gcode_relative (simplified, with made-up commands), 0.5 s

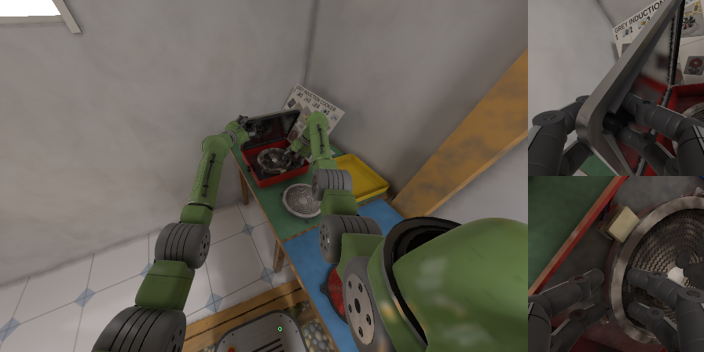R 702 -380 54, 23 26 -94, 64 68 35, 21, tips 19 -19 147, 18 19 147, -18 19 146, -18 -18 146. L 792 -200 248, 72 -66 -20, -63 -51 -58, 3, tips 19 12 145, 18 -7 144, -18 -9 144, -18 11 145. Base. Head -20 46. Camera 112 -30 651, 65 -23 -72, -33 -94 0

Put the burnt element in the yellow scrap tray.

T1 G91 G1 X0.3 Y0.4 Z-3.5 A0.0 B0.0 C0.0 S10.5
T1 M100 (thumb) 0.0 5.4 -0.1
T1 M100 (index) 0.0 -5.8 0.0
T1 M100 (middle) 0.0 -4.4 0.0
T1 M100 (ring) 0.0 3.3 0.2
T2 G91 G1 X0.0 Y0.0 Z0.0 A0.0 B0.0 C0.0 S0.0
